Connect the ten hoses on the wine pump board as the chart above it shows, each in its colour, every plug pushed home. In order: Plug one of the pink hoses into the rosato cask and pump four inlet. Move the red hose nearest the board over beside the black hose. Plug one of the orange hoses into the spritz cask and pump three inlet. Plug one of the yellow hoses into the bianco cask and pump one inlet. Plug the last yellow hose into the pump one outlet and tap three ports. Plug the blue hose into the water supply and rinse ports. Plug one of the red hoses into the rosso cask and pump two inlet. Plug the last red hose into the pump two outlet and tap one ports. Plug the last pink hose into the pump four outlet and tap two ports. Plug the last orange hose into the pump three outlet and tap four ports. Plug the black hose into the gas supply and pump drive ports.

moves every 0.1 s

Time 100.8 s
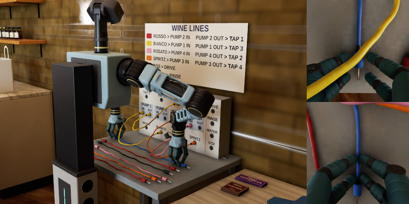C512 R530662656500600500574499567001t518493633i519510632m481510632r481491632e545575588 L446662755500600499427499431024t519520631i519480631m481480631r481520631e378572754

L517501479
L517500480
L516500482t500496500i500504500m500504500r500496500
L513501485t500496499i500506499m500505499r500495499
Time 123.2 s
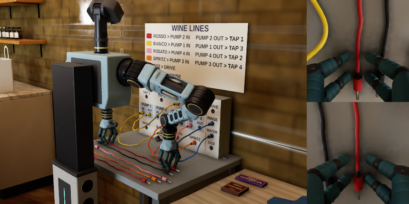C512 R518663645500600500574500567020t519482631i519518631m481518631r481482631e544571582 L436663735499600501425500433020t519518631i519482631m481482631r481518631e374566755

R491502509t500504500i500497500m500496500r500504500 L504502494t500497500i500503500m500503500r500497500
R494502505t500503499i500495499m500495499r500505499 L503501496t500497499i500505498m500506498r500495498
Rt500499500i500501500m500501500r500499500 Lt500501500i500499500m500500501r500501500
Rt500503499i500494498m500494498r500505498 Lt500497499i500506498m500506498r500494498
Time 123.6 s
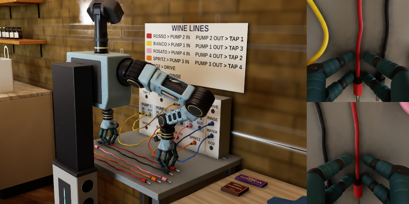C512 R517663647500600500574500567014t519484630i519515630m481515631r481485630e545573585 L437663734500600500425500434015t519516630i519485630m481486631r481515630e376568755

Rt500503501i500497501m500496501r500503501 Lt500495498i500509497m500509497r500491497
Ri500497501m500497501r500503501 Lt500491497i500513495m500513494r500487495
Rt500503501i500498501m500498501r500502501 Lt500492498i500511496m500512495r500489496
Rt500505500i500496500m500496500r500504500 Lt500494498i500509496r500489495
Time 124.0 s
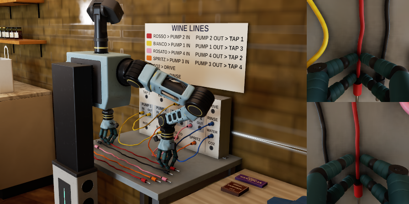C512 R517663646500600500574500567008t519488631i519511631m481511631r481488631e545573585 L437663734500600500425500433001t519510628i519493628m481491629r481510629e376568755

Rt500505500i500495500m500495500r500505500 Li500508497m500512496r500489496
Rt500505500i500495500m500499500r500499500 Lt500495498i500509496m500512495r500488495
Rt500506500i500495500r500499500
Rt500507499i500494499m500500499 Lt500494498
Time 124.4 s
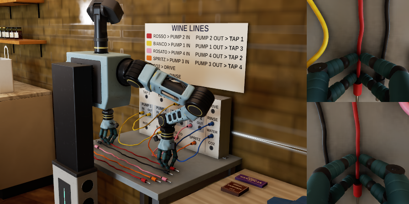C512 R517663647500600500574500567002t519491632i519509632m481510632r481488631e545573585 L437663734500600500425500434000t519510629i519493628m481491629r481510629e376568755

Rt500508499i500493499
Rt500506497i500493497m500494498r500506498
R501502500t500510495i500486493m500487495r500512495 Li500510496m500512494r500487495
Rt500514492i500480489m500482492r500518492
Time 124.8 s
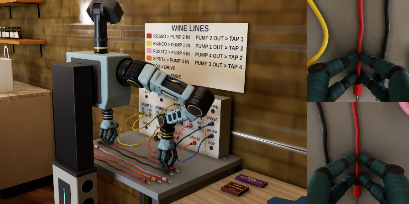C512 R517663647500600500574500567001t519491632i519509632m481508631r481489631e545573585 L437663734500600500425500434000t519510629i519493628m481491630r481510629e376568755

Rt500515493i500480490m500482492 Lm500513494
hold
hold
R500495500 L500494499
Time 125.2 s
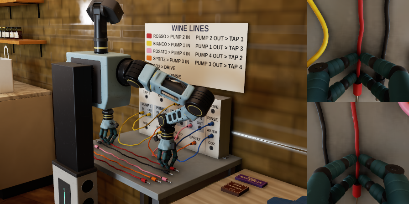C512 R517663647500600500574500567001t519492632i519508632m481508631r481489631e545573585 L437663734500600500425500433000t519510629i519493628m481491630r481510629e376568755

R499488500 L500486499500501500500
R498478502500499500500t500513494i500483492m500485493r500515493 L501477499500502500500
R495471505500497500500t500510496i500487495m500490496r500511496 L502470499500504500500t500493497
R490466513500492500500t500509497i500489496m500492497r500509497 L505466500500509500500
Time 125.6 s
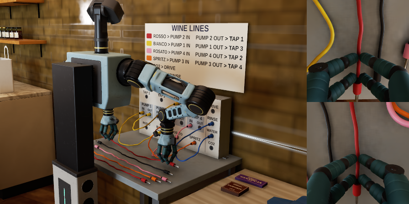C512 R516656648500600500573500568001t519491632i519509632m481508631r481489631e545571584 L437656734500600501424500436000t519510629i519493628m481491630r481509630e374565755

R485463521500487499500t500510496i500487495m500490496r500511496 L507464501500514500500
R481463528499483499500t500511495i500485493m500488495r500512495e511501532 L510464503500519500500
R479464531499481499500t500512494i500484492m500486494r500514494e511502540 L511465504500521501500
R479465532499480499500t500513494i500482491m500485493r500515493e510501544 L512465504500522501500
